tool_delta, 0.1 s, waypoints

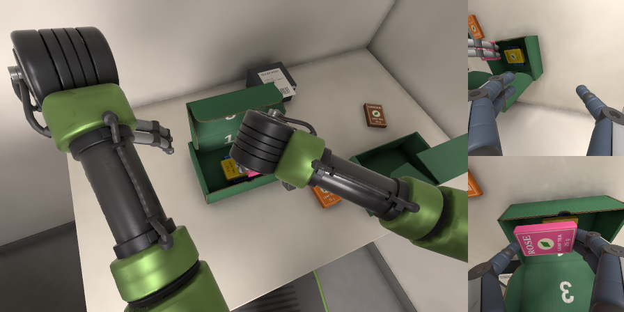R 100 518 272, -11 96 27, -93 0 -36, 82, tips 0 -49 145, 12 50 146, -12 50 146. L -151 424 232, 31 93 19, -93 34 -12, 97, tips 0 58 145, 12 -56 147, -12 -56 147. Base. Camera 636, 6 88 47, 100 -6 0

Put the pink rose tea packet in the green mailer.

R483520516500500500486t500510500i500489500m500492500 L500500500500500500501t500501500i500500500m500499500 B500500500
